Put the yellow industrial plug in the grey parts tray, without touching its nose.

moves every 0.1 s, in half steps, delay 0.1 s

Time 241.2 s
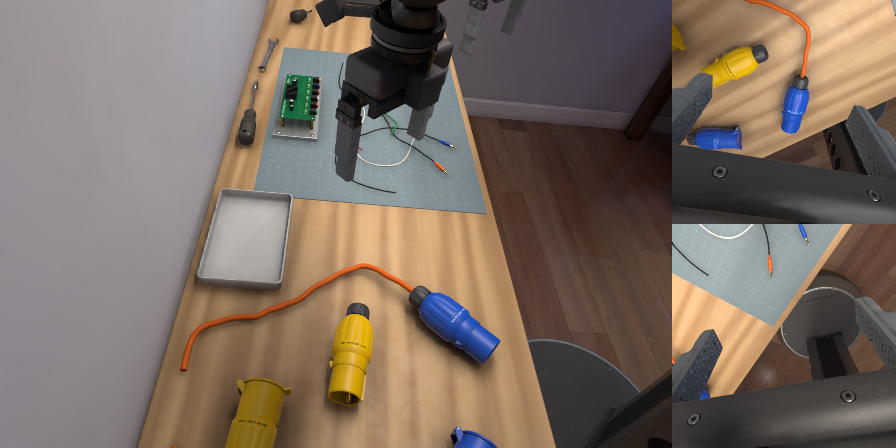C546 R574588449500600500573500568110e635496458 L523584365500600500573500568110e543491311

hold
L499516488500510502500
L498544466500528504500
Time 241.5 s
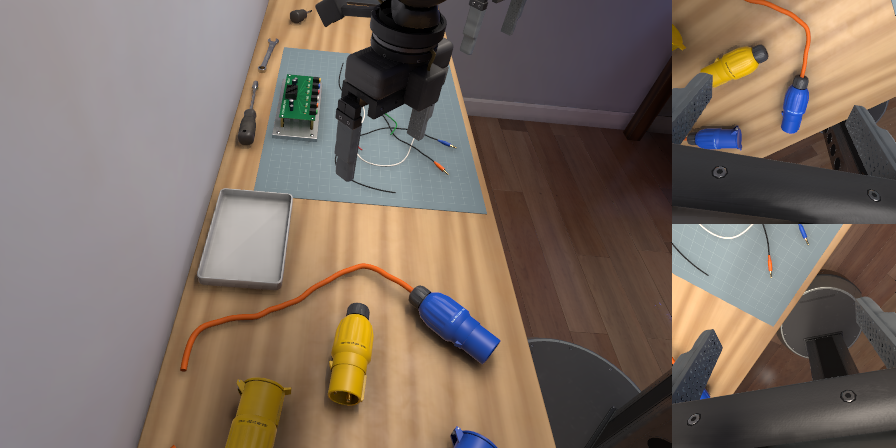C546 R574588449500600500573500568110e635496458 L523585365500600500574500568110e543491311

L499568445499542506500
L498582435501552508500
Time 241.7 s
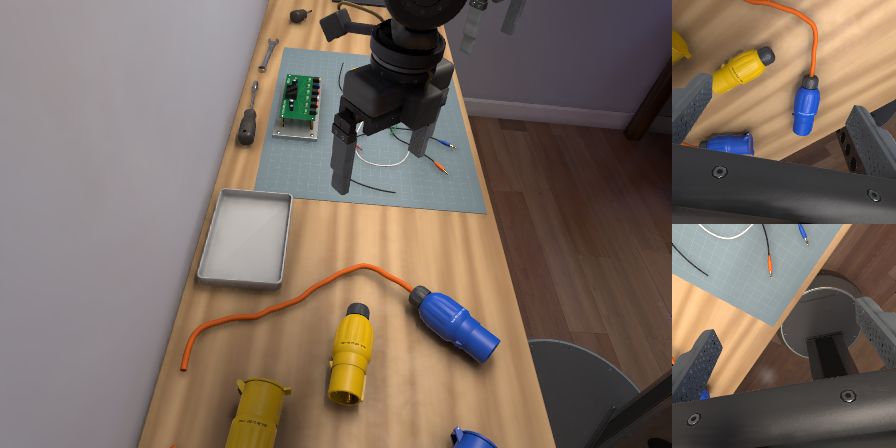C546 R574588449500600500573500568110e635496458 L523590361498600500581502559110e542494309

L496588431501556508500
L496590431501558508500
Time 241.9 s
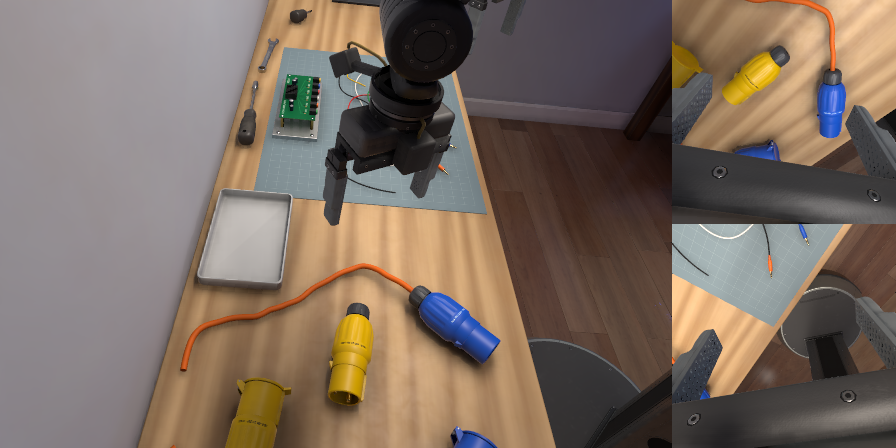C546 R574588449500600500573500568110e635496458 L522599354496600501590504543110e542500303

L496588431499556508500
L498584435499554510500
